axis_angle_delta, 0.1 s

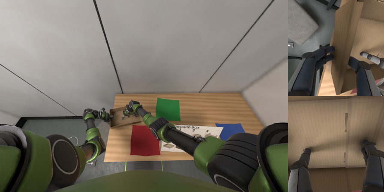R 484 151 17, 0 0 -100, 27 -96 0, 126, tips 0 -75 146, 12 74 147, -12 74 147. L 457 332 26, 6 -29 -96, 21 -93 29, 6, tips 0 12 143, 12 -11 144, -12 -11 144. Base. Camera 102 2 967, 56 0 -83, -1 -100 0

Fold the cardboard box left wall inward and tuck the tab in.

right position: -0.4 -0.4 -1.1; rotation: -0.98 0.16 -0.15 0.9; gripper: 11.7; thumb: 0.0 0.6 0.2; index: 0.0 -0.4 0.2; middle: 0.0 -0.5 0.3
left position: 0.1 -0.1 0.0; rotation: 0.97 0.25 0.00 4.1; gripper: 0.0; thumb: 0.0 -1.3 -0.6; index: 0.0 1.4 -0.6; middle: 0.0 1.4 -0.6
base: 0.0 0.0 0.0
